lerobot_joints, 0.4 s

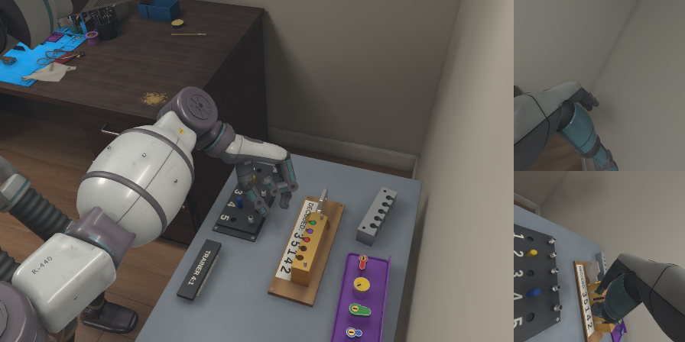R joints 106 29 -89 116 34 -82 43, 707 36 944, 30 -34 -89, 79 61 3, 9, tips 21 37 153, 23 79 155, 9 54 92. L joints 48 70 22 129 49 -100 116, 614 531 1297, 78 -27 -57, -23 -96 14, 119, tips 21 13 152, 30 -130 154, 6 -130 154. Torso joints 434. Camera 884 -542 1642, -24 67 -71, 96 28 -6
{"right_j1.pos": 106.3, "right_j2.pos": 29.4, "right_j3.pos": -88.7, "right_j4.pos": 116.1, "right_j5.pos": 33.7, "right_j6.pos": -82.1, "right_j7.pos": 43.1, "right_grip.pos": 7, "right_thumb_x.pos": 21.3, "right_thumb_y.pos": 37.3, "right_thumb_z.pos": 153.3, "right_index_x.pos": 23.5, "right_index_y.pos": 78.8, "right_index_z.pos": 155.1, "right_middle_x.pos": 8.9, "right_middle_y.pos": 54.3, "right_middle_z.pos": 92.4, "left_j1.pos": 47.8, "left_j2.pos": 69.7, "left_j3.pos": 22.0, "left_j4.pos": 128.8, "left_j5.pos": 49.3, "left_j6.pos": -100.0, "left_j7.pos": 116.1, "left_grip.pos": 100, "left_thumb_x.pos": 21.4, "left_thumb_y.pos": 13.5, "left_thumb_z.pos": 151.9, "left_index_x.pos": 29.9, "left_index_y.pos": -129.6, "left_index_z.pos": 153.6, "left_middle_x.pos": 5.8, "left_middle_y.pos": -130.1, "left_middle_z.pos": 154.5, "t1.pos": 433.8}

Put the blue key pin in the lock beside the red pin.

{"right_j1.pos": 102.5, "right_j2.pos": 25.8, "right_j3.pos": -90.7, "right_j4.pos": 124.0, "right_j5.pos": 26.6, "right_j6.pos": -88.9, "right_j7.pos": 52.6, "right_grip.pos": 8, "right_thumb_x.pos": 21.5, "right_thumb_y.pos": 37.2, "right_thumb_z.pos": 153.4, "right_index_x.pos": 23.6, "right_index_y.pos": 78.5, "right_index_z.pos": 155.1, "right_middle_x.pos": 8.9, "right_middle_y.pos": 54.4, "right_middle_z.pos": 92.1, "left_j1.pos": 47.8, "left_j2.pos": 69.7, "left_j3.pos": 21.9, "left_j4.pos": 128.8, "left_j5.pos": 49.2, "left_j6.pos": -100.0, "left_j7.pos": 116.2, "left_grip.pos": 100, "left_thumb_x.pos": 21.3, "left_thumb_y.pos": 13.5, "left_thumb_z.pos": 151.9, "left_index_x.pos": 29.9, "left_index_y.pos": -129.5, "left_index_z.pos": 153.6, "left_middle_x.pos": 5.8, "left_middle_y.pos": -130.1, "left_middle_z.pos": 154.5, "t1.pos": 433.9}
